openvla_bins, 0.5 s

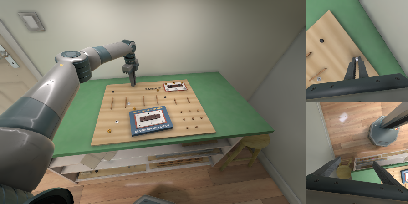R 543 92 227, 0 71 70, -98 -15 15, 128. L -141 -131 873, 0 71 70, 38 -65 66, 10. Base. Head 12 44. Camera 544, 0 -71 -70

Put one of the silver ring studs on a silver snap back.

128 128 128 128 128 128 255 131 114 106 128 129 130 1 128 128 128 128 128
